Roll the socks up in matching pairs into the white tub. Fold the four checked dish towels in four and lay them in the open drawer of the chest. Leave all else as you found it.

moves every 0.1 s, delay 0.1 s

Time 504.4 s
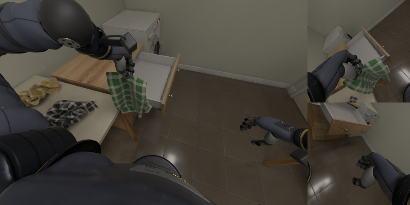C555 R599605282500600500478500597041t514519624i521574625m504575625r488575622l472577609e632535187 L476566325500600500469500405000t517454621i523439626m504440625r487445622l472444610e388530304 E518555

hold
hold
hold
hold
hold
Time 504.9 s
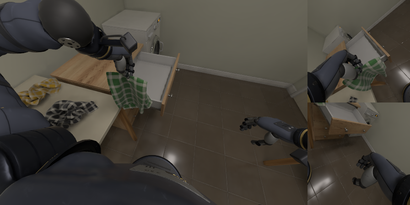C555 R599605281500600500478500597041t514519624i521574625m504575625r488575622l472577609e632535186 L476566325500600500469500405000t517454621i523439626m504440625r487445622l472444610e388530303 E518555

hold
hold
hold
hold
hold
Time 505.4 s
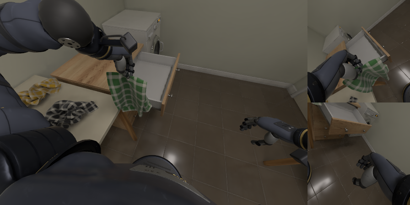C555 R599605281500600500478500597041t514519624i521574625m504575625r488575622l472577609e632535186 L476566325500600500469500405000t517454621i523439626m504440625r487445622l472444610e388530303 E518555

hold
hold
hold
hold
hold
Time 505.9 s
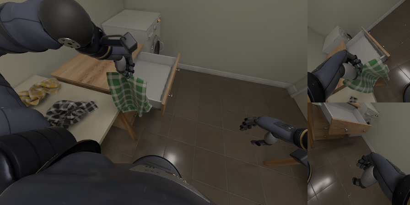C555 R599605281500600500478500597041t514519624i521574625m504575625r488575622l472577609e632535186 L476566325500600500469500405000t517454621i523439626m504440625r487445622l472444610e388530303 E518555

hold
hold
hold
hold
hold
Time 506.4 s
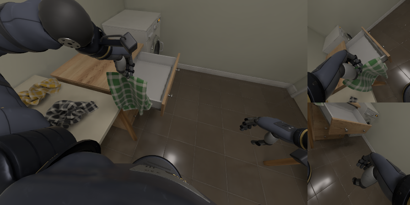C555 R599605281500600500478500597041t514519624i521574625m504575625r488575622l472577609e632535186 L476566325500600500469500405000t517454621i523439626m504440625r487445622l472444610e388530303 E518555

hold
hold
hold
hold
hold
